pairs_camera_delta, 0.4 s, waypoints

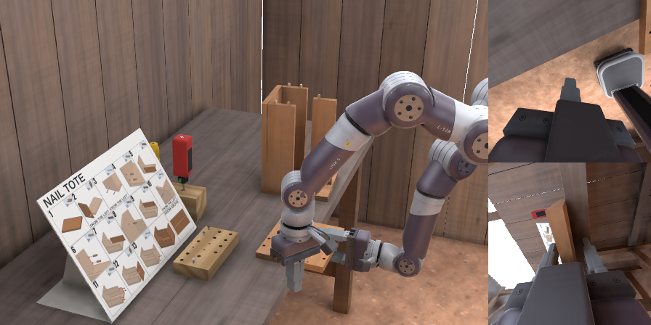R 190 201 1692, -93 -16 34, 0 91 42, 49. L 107 258 1427, 0 91 42, 83 -23 50, 0. Base. Camera 1663, 0 -91 -42

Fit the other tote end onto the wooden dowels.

R: position x=-1 y=+0 z=+0 grip=-49 | L: rotation rx=-0.1 ry=+0.0 rz=+0.0 | base forward=+0 left=+0 turn_left=+0.0
